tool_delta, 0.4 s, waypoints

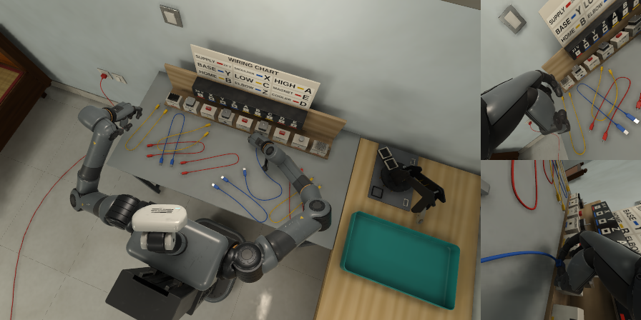R 87 1272 562, 20 84 50, -85 -10 51, 3, tips 16 32 107, 25 57 109, 6 45 62, -14 43 56. L -454 1023 538, 0 100 0, -41 0 -91, 16, tips 18 -24 107, 26 -69 108, 6 -44 75, -13 -40 67. Base. Camera 2108, 0 94 34, 100 0 0

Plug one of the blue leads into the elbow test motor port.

R499500502498500502497t502507497i499492495m500500501r500500500 L500500500t500500500i500501500m500500500r500500500 B500500500
